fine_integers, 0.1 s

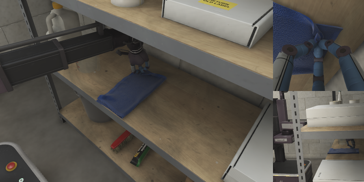R 857 -171 563, 33 8 -94, 94 -9 32, 0, tips 0 -12 148, 8 4 149, -2 1 146. Camera 224 -709 1176, 55 50 -67, 67 -74 1
85667,-17101,56256,21592,19894,4485,0,0,-1170,14801,787,404,14857,-224,136,14571

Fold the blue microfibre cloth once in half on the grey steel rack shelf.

86187,-16661,55983,21767,20039,4178,0,0,28,14185,-796,-480,13937,735,-428,13949
